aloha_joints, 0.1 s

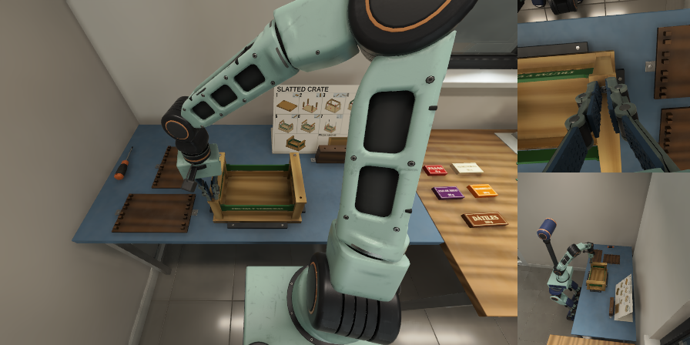R joints 10 31 67 120 -36 52 -113, 310 280 166, 0 0 -100, -18 98 0, 9. Torso joints 368. Base. Head 0 53. Camera -6 135 689, 61 0 -79, 0 -100 0
[0.174, 0.538, 1.165, 2.102, -0.633, 0.916, -1.971, 0.07, 0.368, 0.000, 0.000, 0.000, 0.001, 0.918]

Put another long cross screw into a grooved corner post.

[0.090, 0.468, 1.043, 2.101, -0.535, 0.870, -1.577, 0.00, 0.368, 0.000, 0.000, 0.000, 0.002, 0.918]
